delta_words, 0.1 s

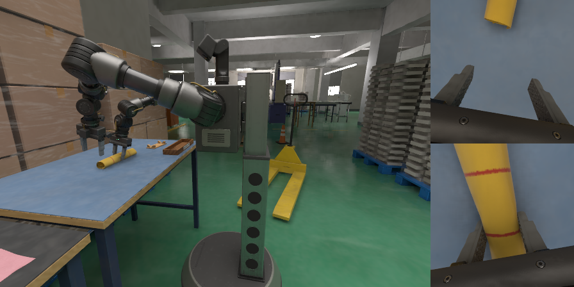R -559 331 1076, -22 97 -7, -96 -20 21, 43. L -560 234 862, -17 97 16, 96 20 -21, 78. Base. Camera 1156, 0 23 97, 100 1 0

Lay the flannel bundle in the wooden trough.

R up 6 away 1 tipaway 0 close 10 L up 1 B500500500
